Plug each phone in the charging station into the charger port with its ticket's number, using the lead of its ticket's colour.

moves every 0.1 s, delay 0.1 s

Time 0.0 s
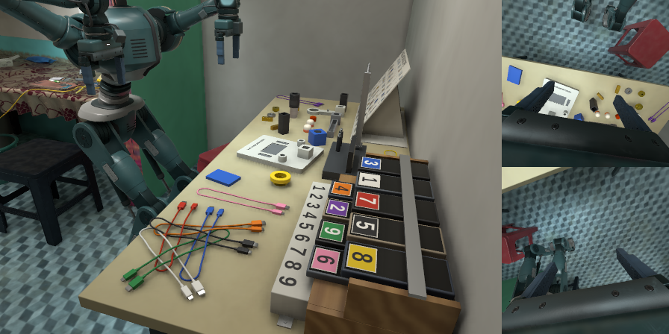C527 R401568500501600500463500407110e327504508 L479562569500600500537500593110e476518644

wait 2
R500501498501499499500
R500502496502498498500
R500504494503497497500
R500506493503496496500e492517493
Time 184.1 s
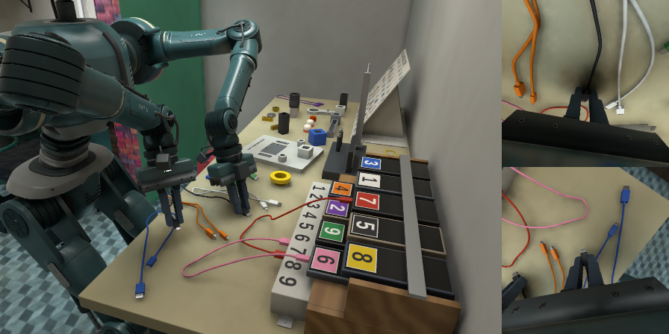C527 R460615410517594470413500450011e434527364 L493627439522594476573500569015e494537516

R524460484499486499500 L500491498
R528460483498486499500e476480491 L500484495e499487496
R533462482498486499500e481483494 L501479490
R538469482498486499500e488491496 L503479478498499498500
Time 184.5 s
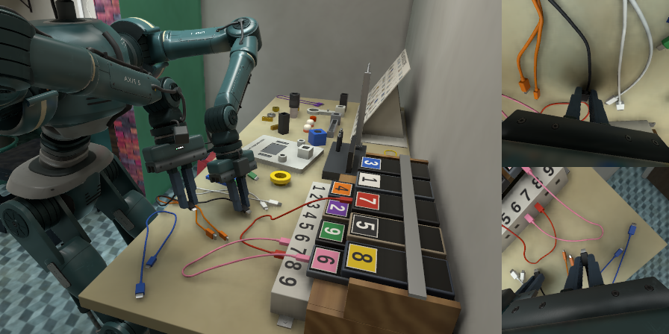C527 R469601405523593473423500436011e424519359 L493625438522595476572500569015e494535515

R543476483498486499500e495497498 L505482468496497496500
R547484484499486498500e503501502 L505489469496492496500
R550491485499487498500e510504504 L504494475497488497500
R550498486499488498500e516508507 L504497482498486497500
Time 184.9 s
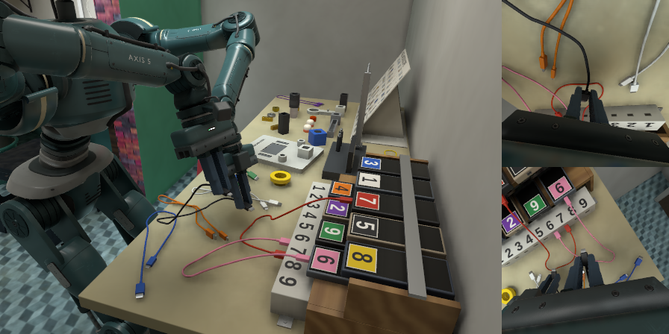C527 R486588397530592476438500422011e421517358 L495616428527593474570500572015e492532507

R551502487499488498500e519511509 L504498486498485498500
R552505488499488498500e522513511 L503499489498484498500
R551508489499489498500e524515513 L502499490499484498500
R549511489499490498500e524518514 L502498490499485498500
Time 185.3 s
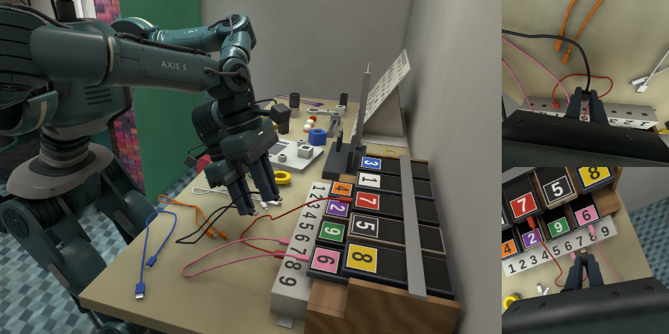C527 R511588390536591482455500411011e429521362 L496615420536591479550500587015e489533498

R546513489499491498500e523520515 L502498490499487498500
R535514491499494498500e519519513 L504502490499492499500
R523514494499497499500e514514511 L506506491
R513511497 L509510493
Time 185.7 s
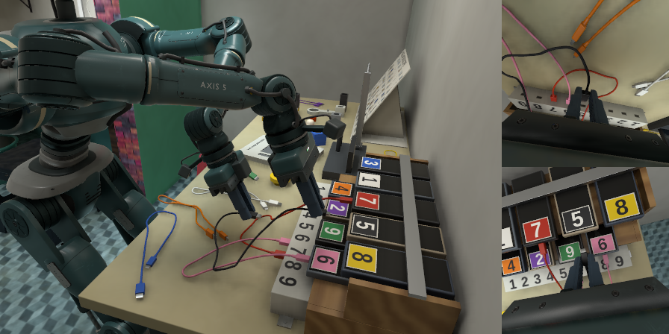C527 R528592385540590485466500406011e439529368 L497614416542589485534500594015e486534491

R507508499 L513511494
L518511494
L521509494
L521506495
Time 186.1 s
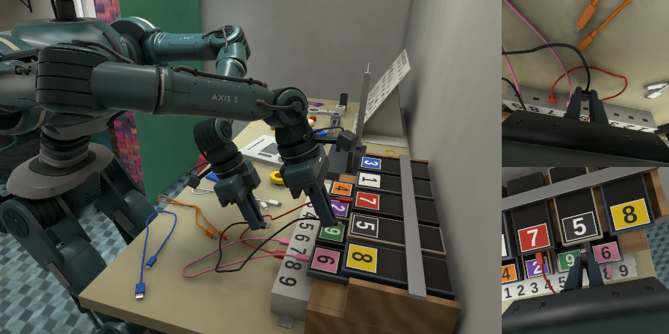C527 R534596384541590485467499406011e442532370 L502619412542590485533501594015e486539489

R500500500 L519504497
L515502501
L510500504
L506499505
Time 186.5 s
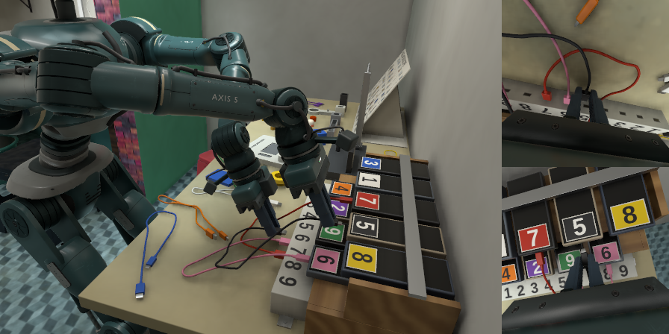C527 R534596384541590485467499406011e442532370 L511621411542590485533501594015e486542489

L503499505501500500500
L502500503
hold
hold
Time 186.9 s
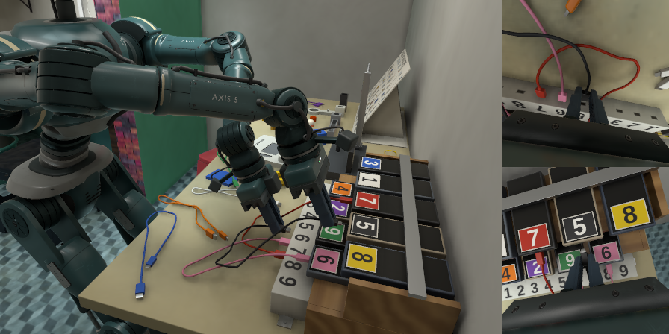C527 R534596384541590485467499406011e442532370 L513621413542590485533500594015e487542490

hold
hold
hold
R499500500
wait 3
R503498497 L503498499
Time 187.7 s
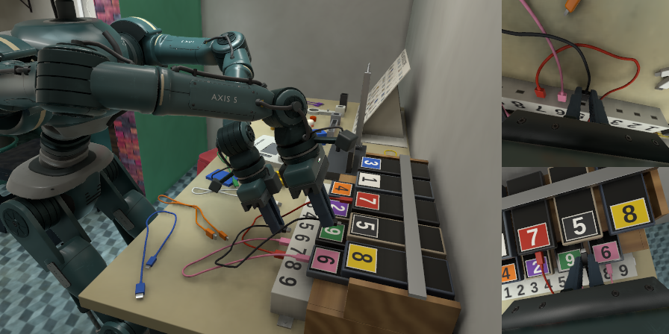C527 R533596384541590485467499406011e441532370 L513621413542590485533500594015e486542490

R505497495 L505497499500500501500
R506499496 L506500499
R506502497 L506502499
R505502498 L506502498
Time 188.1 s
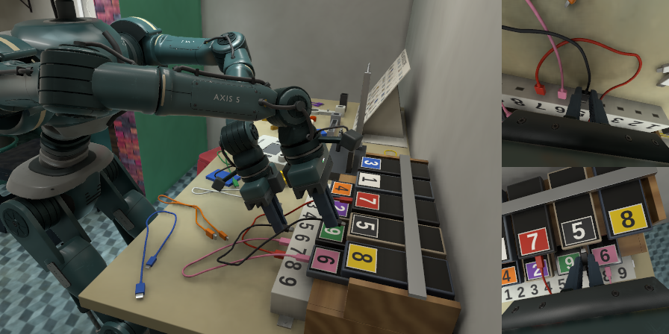C527 R535595382541590485467499406011e442532371 L515620412541590485533500594015e487543490

R505501498 L505501498
R506500498 L507501498
R507500497 L510500497
R509500497 L512500496
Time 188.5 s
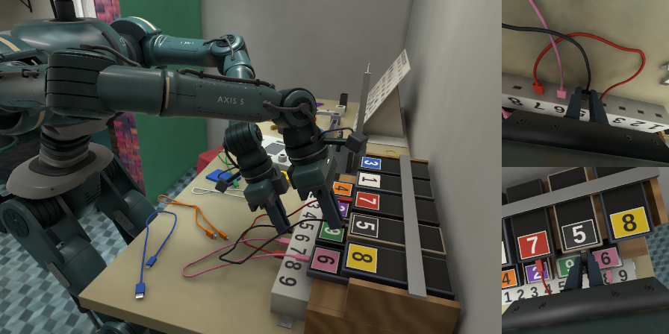C527 R537595382540590485467499406011e444534372 L516621412541590485533500594015e486544489

R510500496 L513500496
R509500496500500498500 L512501496499500498500
hold
hold
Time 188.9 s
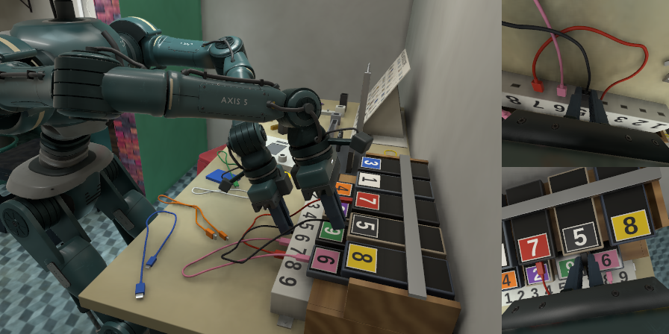C527 R538595381539591486467499405011e445535374 L518621411540591486533500594015e486545488

R503500498 L504500499
R499500500500500498513 L499500501499500499513
R498499500
L498500501
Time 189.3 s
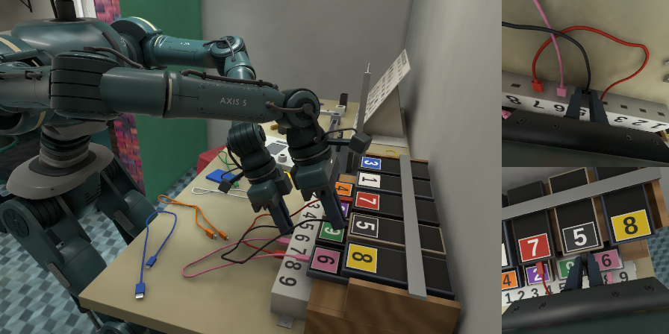C527 R538595381540590486467500405011e444534372 L518621411540590486533500594015e486544489

hold
L500499500
R499496501 L500496500
R496491502500501500500 L498492501
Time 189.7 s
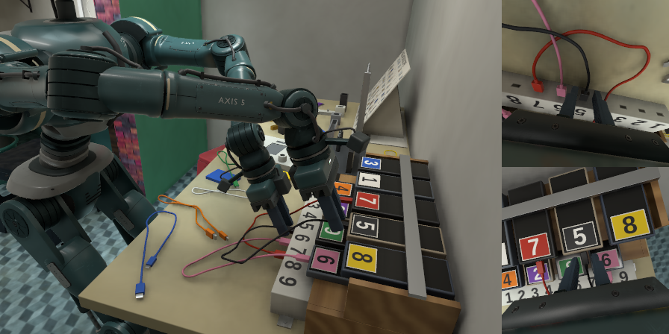C527 R537595381541590486467500405024e443534372 L517621411541590486533500594028e486544489

R492485506500503500500 L495485503
R488483509500507500496e495482500 L492479505500500500494
R485484510500512500500 L489473512
R483488511500516500500 L487470520
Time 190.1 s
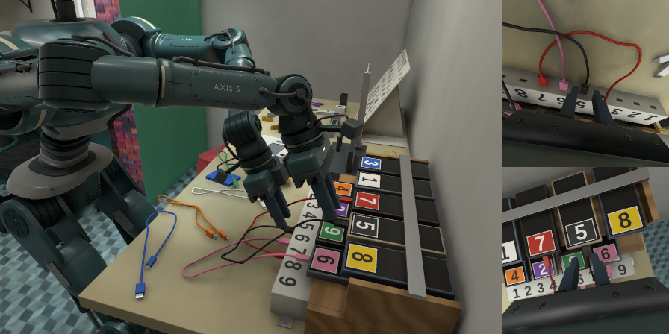C527 R534590384540590484462500407021e442529371 L515615413541590486533500594023e487539491

R483491512499517501500 L486474527
R482494513499517501500 L483481532
R481495515500518500500 L479494535500501501500
R481497516500518500500 L476506534500502501500
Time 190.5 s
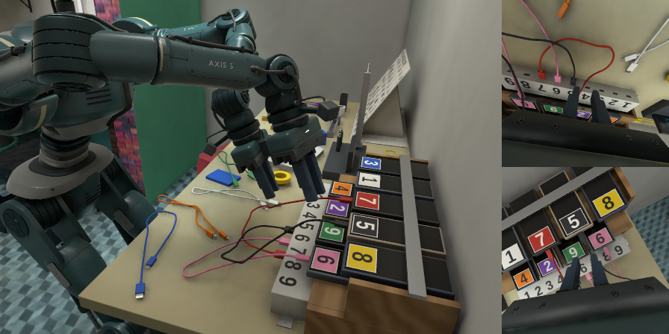C527 R527585389535590474441499419020e441523373 L509604424541590486533500594022e490528503

R480499517500518500500 L477515529501502501500
R480501518501518500500e503490511 L479518524501503500500
R479503519501518500500 L482517518
R478505520500518501500 L487512512500502501500
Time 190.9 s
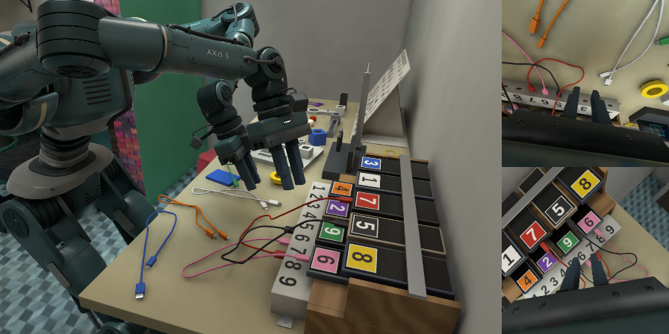C527 R518585397527590466421500438020e442519377 L499609437540590484536500593022e492527512

R479507521500517501500 L494507506
R479509523501517500500 L498503502
R478510523501517500500
R480510522500515500500e507498514
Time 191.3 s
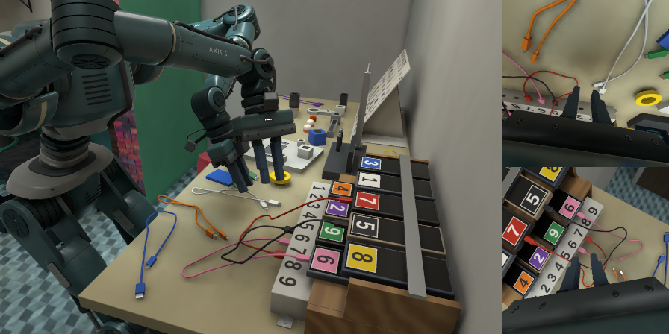C527 R509588406517590461408500461020e444517382 L496612440539591484538500593022e492528514

R484509518500512500500 L500500500
R488506513500509500500
R493504507
hold
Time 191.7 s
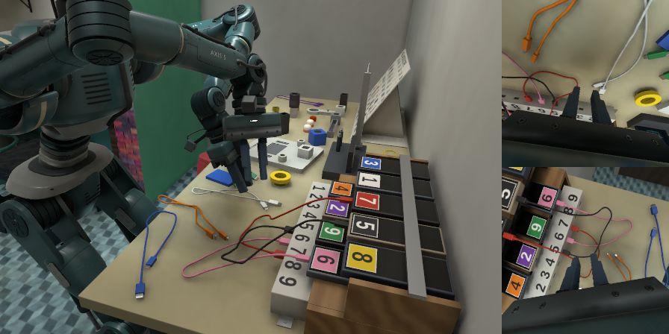C527 R501591414509590458402500479020e447517387 L496612440539591484538500593022e492528514

hold
hold
B502502500
B507509500
B513517500
